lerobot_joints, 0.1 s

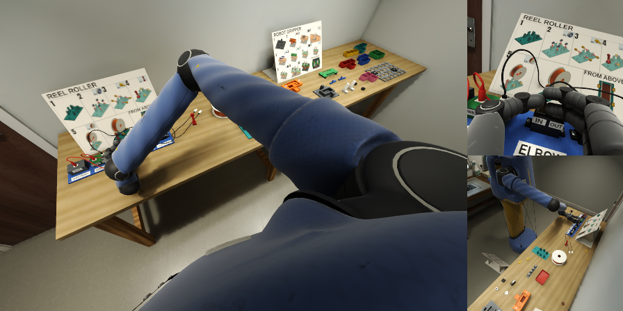R joints 83 0 -124 96 -47 -96 -109, 836 180 918, 99 7 -8, 8 -98 17, 0, tips 0 -12 159, 15 5 159, -15 12 162. Torso joints 754. Base. Camera 117 -38 1560, 50 -29 -82, -50 -87 0
{"j1.pos": 82.8, "j2.pos": 0.1, "j3.pos": -124.0, "j4.pos": 95.9, "j5.pos": -47.4, "j6.pos": -96.1, "j7.pos": -109.3, "grip.pos": 0, "thumb_x.pos": 0.0, "thumb_y.pos": -12.1, "thumb_z.pos": 159.1, "index_x.pos": 15.2, "index_y.pos": 5.3, "index_z.pos": 158.8, "middle_x.pos": -15.2, "middle_y.pos": 12.1, "middle_z.pos": 161.7, "t1.pos": 754.4, "forward.pos": 0.0, "left.pos": 0.0, "turn_left.pos": 0.0}

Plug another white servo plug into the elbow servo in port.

{"j1.pos": 82.8, "j2.pos": 0.1, "j3.pos": -124.1, "j4.pos": 95.9, "j5.pos": -47.5, "j6.pos": -96.0, "j7.pos": -109.3, "grip.pos": 0, "thumb_x.pos": 0.0, "thumb_y.pos": -8.5, "thumb_z.pos": 157.2, "index_x.pos": 15.2, "index_y.pos": 5.7, "index_z.pos": 159.1, "middle_x.pos": -15.2, "middle_y.pos": 6.0, "middle_z.pos": 159.1, "t1.pos": 753.8, "forward.pos": 0.0, "left.pos": 0.0, "turn_left.pos": 0.0}
